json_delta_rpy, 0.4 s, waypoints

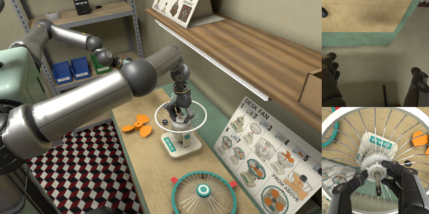R 626 0 190, 0 2 -100, -41 91 2, 39, tips 0 -25 143, 23 22 145, 0 32 147, -23 19 145. L 572 377 255, 76 11 -64, -3 99 13, 126, tips 0 92 134, 23 -91 135, 0 -90 136, -23 -90 136. Base. Camera 310 -695 850, 24 75 -61, 92 -37 -10

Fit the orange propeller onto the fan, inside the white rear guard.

{"right": {"position": {"x": -3.3, "y": -0.9, "z": 1.2}, "rotation": {"roll": -0.3, "pitch": 0.4, "yaw": -40.7}, "grip": 0.19, "thumb": {"thumb_x": 0.0, "thumb_y": 24.0, "thumb_z": -9.0}, "index": {"index_x": 0.0, "index_y": -9.0, "index_z": -2.0}, "middle": {"middle_x": 0.0, "middle_y": -24.0, "middle_z": -6.0}, "ring": {"ring_x": 0.0, "ring_y": -2.8, "ring_z": -0.9}}, "left": {"position": {"x": -0.2, "y": 0.0, "z": -0.1}, "thumb": {"thumb_x": 0.0, "thumb_y": 0.4, "thumb_z": -0.2}, "index": {"index_x": 0.0, "index_y": 0.2, "index_z": -0.1}, "middle": {"middle_x": 0.0, "middle_y": -0.3, "middle_z": -0.2}, "ring": {"ring_x": 0.0, "ring_y": -0.9, "ring_z": -0.6}}}
